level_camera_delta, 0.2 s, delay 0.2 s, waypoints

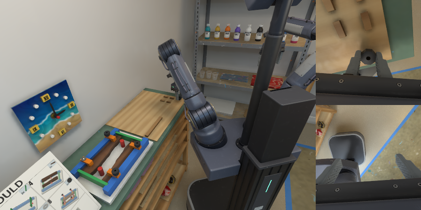R 629 456 1049, 0 100 0, 98 0 20, 110. L 99 690 1099, 0 100 0, 75 0 66, 29. Base. Camera 1591, -4 56 83, 100 7 0

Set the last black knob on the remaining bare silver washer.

R499500499500500500500 L445473443500470500471 B500500500
